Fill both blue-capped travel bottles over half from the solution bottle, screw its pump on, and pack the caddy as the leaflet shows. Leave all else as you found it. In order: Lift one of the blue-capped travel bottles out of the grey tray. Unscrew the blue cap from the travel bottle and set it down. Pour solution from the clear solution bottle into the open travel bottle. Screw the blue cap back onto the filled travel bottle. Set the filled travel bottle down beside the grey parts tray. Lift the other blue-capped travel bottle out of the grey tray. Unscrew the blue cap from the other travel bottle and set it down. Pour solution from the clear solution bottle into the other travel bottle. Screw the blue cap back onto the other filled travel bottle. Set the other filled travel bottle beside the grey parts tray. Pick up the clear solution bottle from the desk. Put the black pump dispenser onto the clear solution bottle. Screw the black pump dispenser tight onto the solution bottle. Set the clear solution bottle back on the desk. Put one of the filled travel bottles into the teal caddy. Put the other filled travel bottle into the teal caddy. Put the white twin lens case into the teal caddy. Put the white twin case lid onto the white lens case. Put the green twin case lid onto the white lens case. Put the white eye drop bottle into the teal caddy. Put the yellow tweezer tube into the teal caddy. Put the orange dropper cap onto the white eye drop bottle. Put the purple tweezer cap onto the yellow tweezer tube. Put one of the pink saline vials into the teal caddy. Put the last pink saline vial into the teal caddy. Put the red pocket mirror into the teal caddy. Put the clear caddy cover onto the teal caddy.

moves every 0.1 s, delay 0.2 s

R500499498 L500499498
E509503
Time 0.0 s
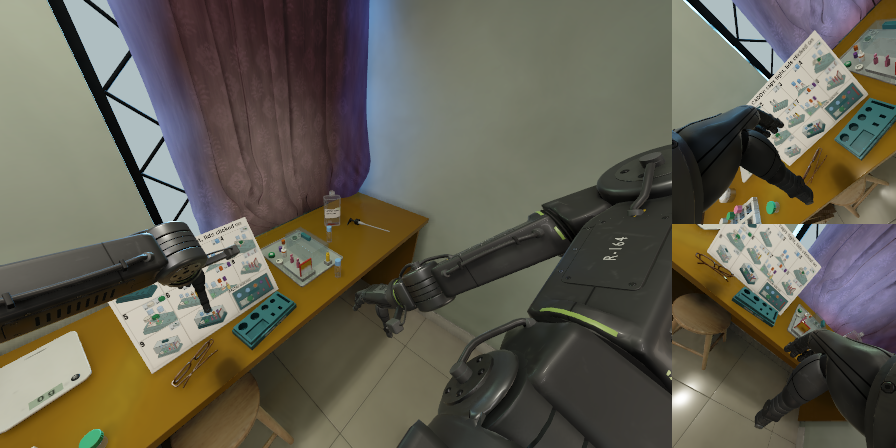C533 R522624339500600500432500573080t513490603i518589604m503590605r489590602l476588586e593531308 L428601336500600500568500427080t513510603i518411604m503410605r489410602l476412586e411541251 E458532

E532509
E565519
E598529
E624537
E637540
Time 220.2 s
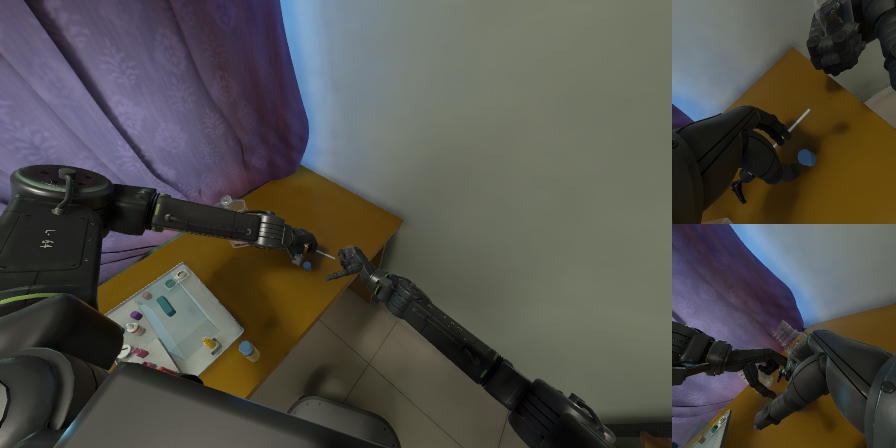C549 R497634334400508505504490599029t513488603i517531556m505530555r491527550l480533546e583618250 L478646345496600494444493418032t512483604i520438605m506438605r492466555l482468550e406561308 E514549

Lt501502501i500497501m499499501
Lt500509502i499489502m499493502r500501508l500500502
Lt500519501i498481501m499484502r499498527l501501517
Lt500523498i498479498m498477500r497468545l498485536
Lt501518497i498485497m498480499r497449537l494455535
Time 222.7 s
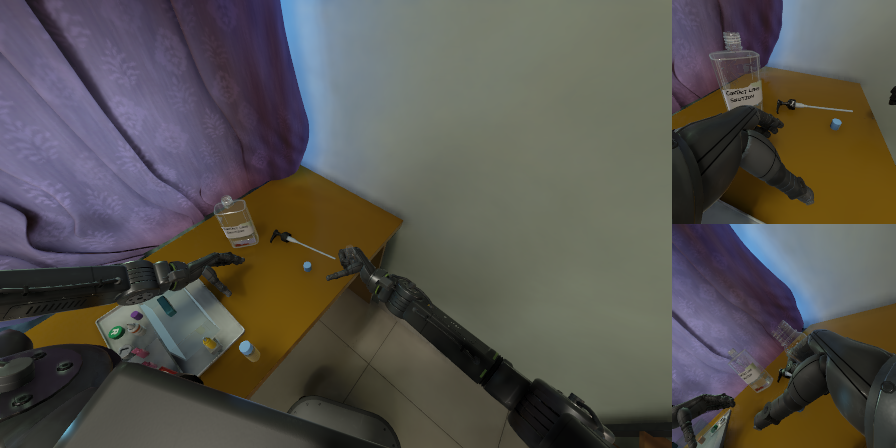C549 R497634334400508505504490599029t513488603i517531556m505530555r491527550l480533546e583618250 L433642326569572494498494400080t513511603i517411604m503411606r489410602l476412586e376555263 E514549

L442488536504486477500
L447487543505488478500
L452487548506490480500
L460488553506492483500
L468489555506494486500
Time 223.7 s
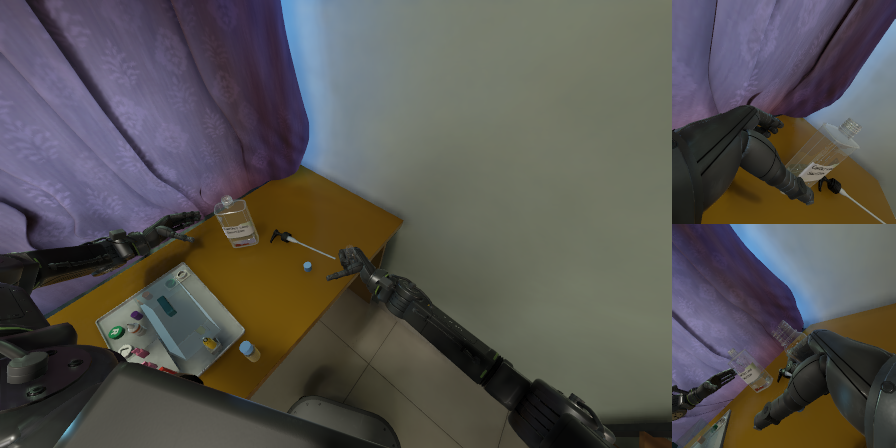C549 R498634334401508505505490599029t513488603i517531556m505530555r491527550l480533546e583618250 L399632362594527521523499403080t513511603i517411604m503411606r489410602l476412586e385572280 E514549

hold
hold
L515502503500499500500t500492501i500503501m500503499r500503500l500502501
L529506506500498500500i500505501m500505499r500505500l500503502
L538508508500498500500i500505501m500504500
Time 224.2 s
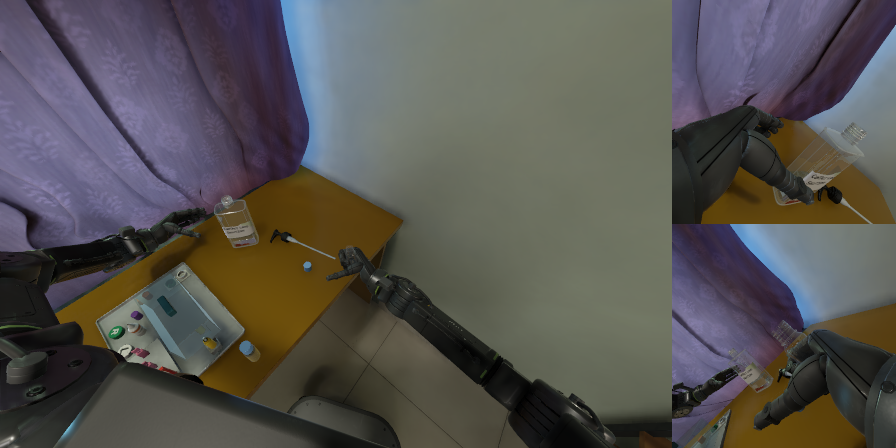C549 R498634334400508505504490599029t513488603i517531556m505530555r491527550l480533546e583618250 L401633365594526523524500403080t513511603i517411604m503411606r489410602l476412586e386574282 E514549

L538509509500498501500m500501500r500505500l500502501
L536508508i500503500m500504500l500503501
L535508508l500502501
L533508507
L530507506
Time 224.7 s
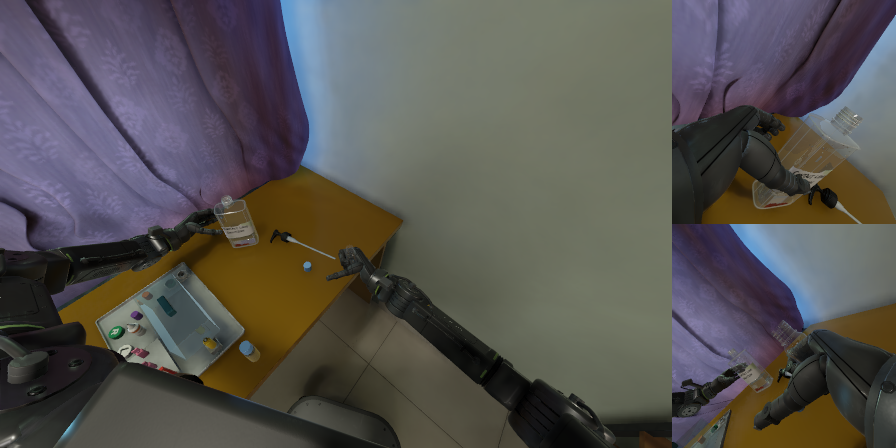C549 R497634334400508505504490599029t513488603i517531556m505530555r491527550l480533546e583618250 L415637369593526525526500404073t513503604i517417605m503416605r489417602l476417588e387575283 E514549

L520504504
hold
hold
hold
Lt499495500i500502500m500503500r500502500
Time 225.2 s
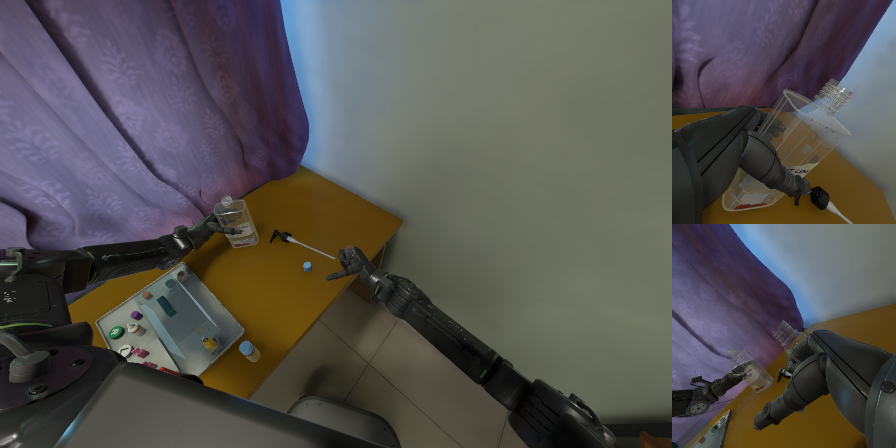C549 R497634334400508505504490599029t513488603i517531556m505530555r491527550l480533546e583618250 L425639371593526525526500404071t513503604i517419605m503419605r489418602l476417589e390578285 E514549

Lt499490500i500508500m500509500r500508500l500505502
Lt500486500i500511500m500513500r500511500l501508503
Lt500487500i500511500m500512500r500511500l501508503
Lt500488500i500511500m500512500r500511500l500510501
Lt500498500i501500500m500499500r500506500l500508500
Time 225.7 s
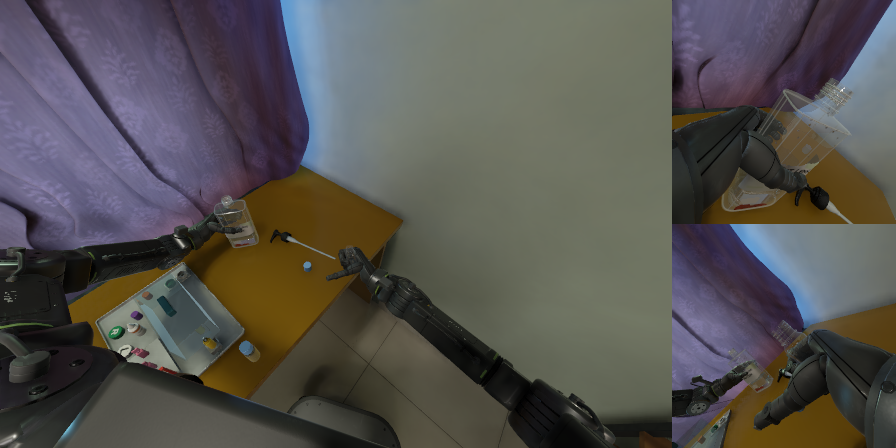C549 R497634334400508505504490599029t513488603i517531556m505530555r491527550l480533546e583618250 L425639371593526526526500404050t513492604i517428605m503429605r490427602l477423591e390578285 E514549

Lt501488499i500502500m500500499
Lt502477496i500507499m500503499r500502499
Lt502473494i500512499m500506499r500503499
Li500512498m500507499l500502500
Lt501473493i500515497m501510498l500504501
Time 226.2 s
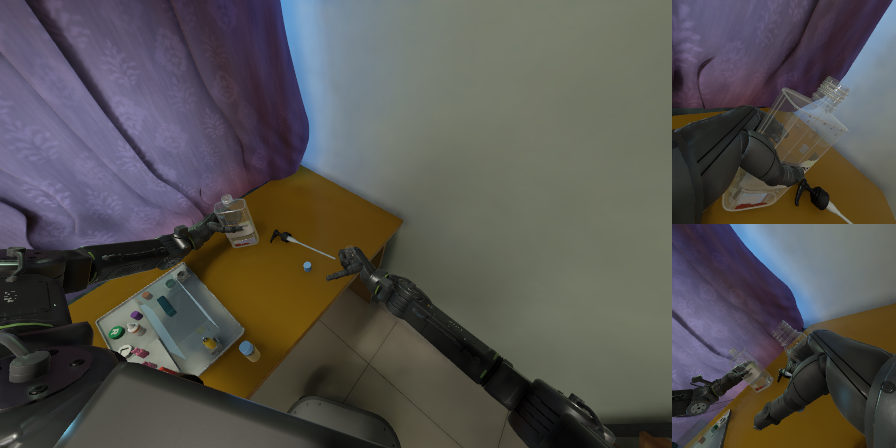C549 R497634334400508505504490599029t513488603i517531556m505530555r491527550l480533546e583618250 L425639371593526526526500404044t513488604i517431606m503431605r489432602l477432591e390578285 E514549

hold
hold
Li499514498l500501500
hold
hold
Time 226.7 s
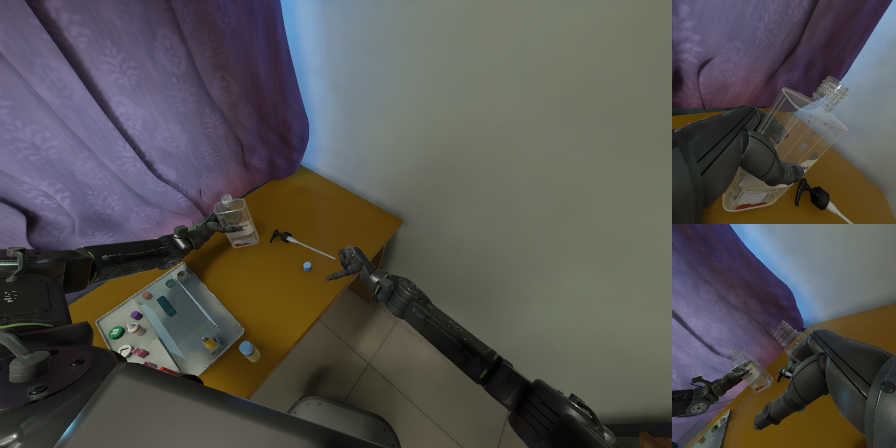C549 R497634334400508505504490599029t513488603i517531556m505530555r491527550l480533546e583618250 L425639371593526526526500404043t513488605i518432605m504432605r489432602l477433592e390578285 E514549

hold
hold
hold
Li500512499l501500500
Ll501499500
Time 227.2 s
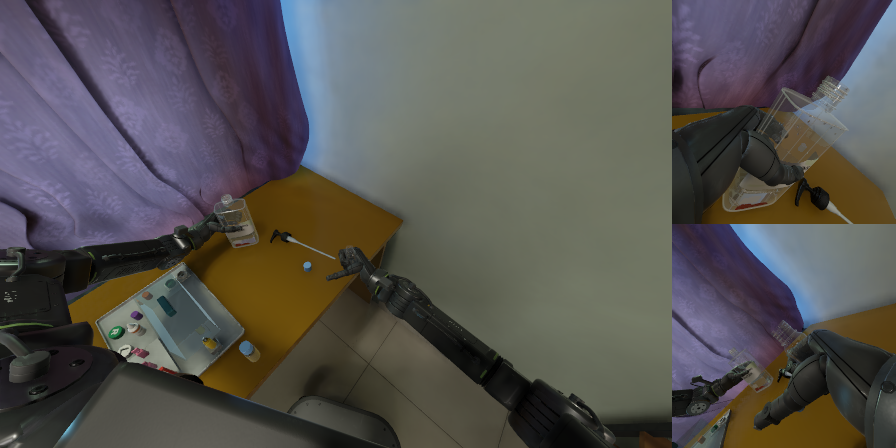C549 R497634334400508505504490599029t513488603i517531556m505530555r491527550l480533546e583618250 L425639371593526526526500404043t513488605i517432605m504432605r489432602l477433592e390578285 E514549

hold
L501498499
Ll500501500
hold
hold
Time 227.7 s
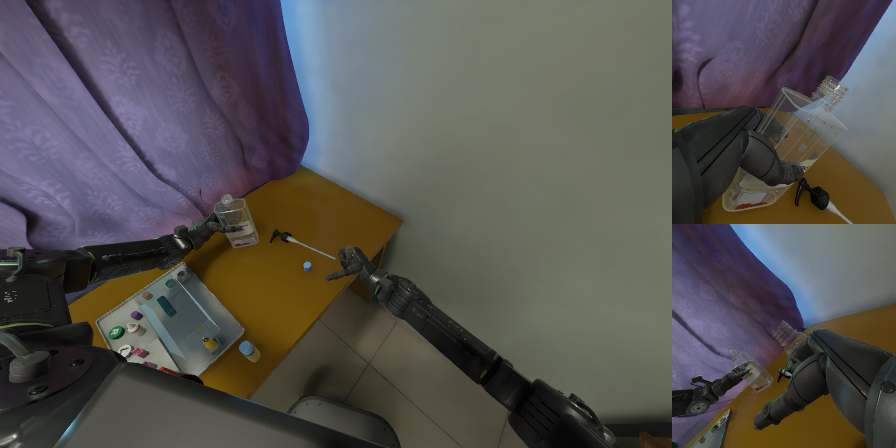C549 R497634334400508505504490599029t513488603i517531556m505530555r491527550l480533546e583618250 L425639371593526526526500404043t513487604i517432605m504432605r489432602l478431592e390578285 E514549

hold
hold
R504498499498502498500 L508486497502498500500
R507498499497504495500 L517474495504495501500
R511497499495507492500 L530467491507492502500
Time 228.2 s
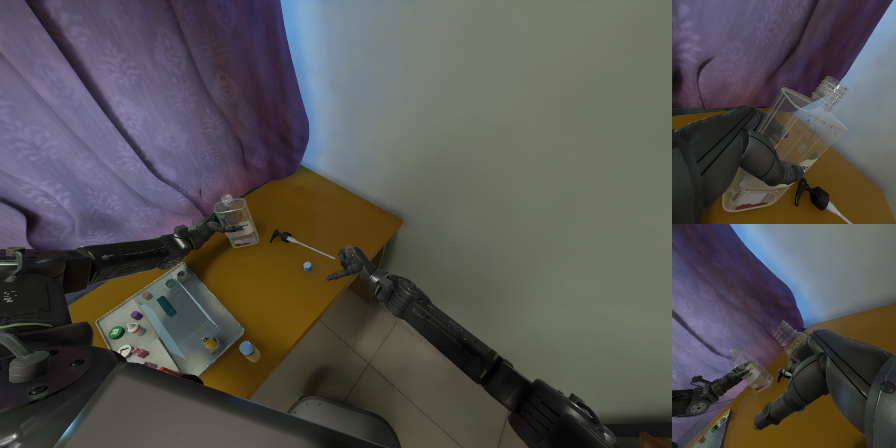C549 R497634334400508505504490599029t513488603i517531556m505530555r491527550l480533546e583618250 L425639371593526526527500404043t513487604i517432605m504432605r489432602l478432592e390578285 E514549

R512496498494508491500 L540468488509490504500
R513496499494508491500 L550477486510489504500e496498494
R513496500493508490500 L555487486510488505500
R513496501493508490500 L557495486510487505500
R512496500493508490500 L558499486510486506500
